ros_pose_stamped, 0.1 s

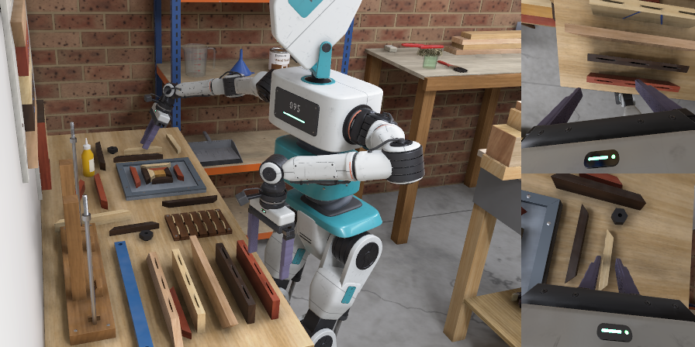R 244 -846 37, 41 -19 -89, -25 -96 9, 34. L 400 250 138, 0 0 -100, 0 -100 0, 128. Base. Camera 1167 1235 957, -54 -73 -42, -82 57 6
right_pose: {position: {x: 0.2436, y: -0.8463, z: 0.0371}, orientation: {x: 0.967, y: -0.111, z: 0.219, w: 0.073}}
right_gripper: {position: 0.0345}
left_pose: {position: {x: 0.3999, y: 0.2497, z: 0.1382}, orientation: {x: 1.000, y: 0.001, z: 0.000, w: 0.000}}
left_gripper: {position: 0.1280}
base: {forward: 0.0000, left: 0.0000, turn_left: 0.000}

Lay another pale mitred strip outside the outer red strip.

right_pose: {position: {x: 0.2464, y: -0.8452, z: 0.0271}, orientation: {x: 0.967, y: -0.112, z: 0.218, w: 0.072}}
right_gripper: {position: 0.0005}
left_pose: {position: {x: 0.3998, y: 0.2498, z: 0.1380}, orientation: {x: 1.000, y: 0.001, z: 0.000, w: 0.000}}
base: {forward: 0.0000, left: 0.0001, turn_left: 0.000}
